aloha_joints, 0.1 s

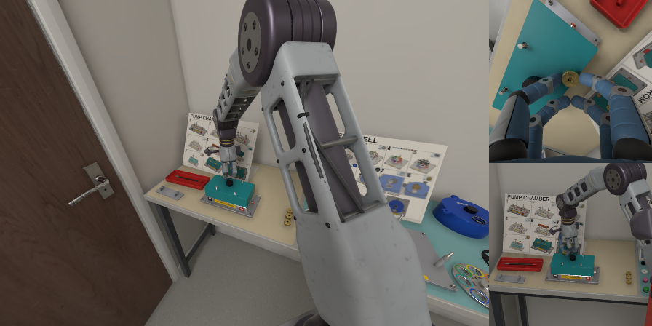R joints -4 35 93 0 51 8, 877 42 102, 1 0 -100, 100 -7 1, 24, tips 19 -19 147, 18 20 147, -18 8 143, -18 -8 143. Torso joints 410. Base. Head -18 33. Camera 297 162 541, 80 -26 -54, -31 -95 0
[-0.073, 0.608, 1.631, -0.006, 0.898, 0.144, 0.19, 0.019, -0.019, 0.147, 0.018, 0.020, 0.147, -0.018, 0.008, 0.143, -0.018, -0.008, 0.143, 0.410, 0.000, 0.000, 0.000, -0.319, 0.574]

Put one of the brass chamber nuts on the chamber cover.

[-0.074, 0.610, 1.628, -0.006, 0.899, 0.096, 0.26, 0.019, -0.024, 0.147, 0.018, 0.025, 0.147, -0.018, 0.018, 0.145, -0.018, -0.018, 0.145, 0.410, 0.000, 0.000, 0.001, -0.316, 0.574]
